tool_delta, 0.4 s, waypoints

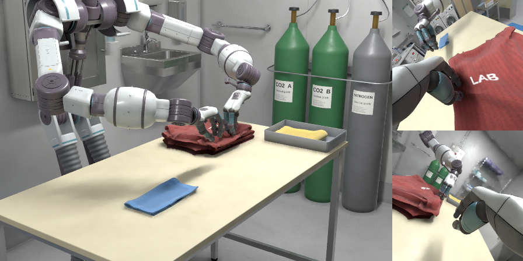R 67 637 2028, 33 87 37, 58 -49 65, 6, tips 21 44 153, 29 72 154, 6 71 155. L 153 692 2280, 0 100 0, 45 0 89, 15, tips 21 -41 153, 30 -76 155, 6 -76 155. Base. Camera 764, 0 29 96, 100 0 0

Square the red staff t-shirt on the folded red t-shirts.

R500495497t500501500i500500500m500500500 L500500489500500500533t500519500i500484500m500484500
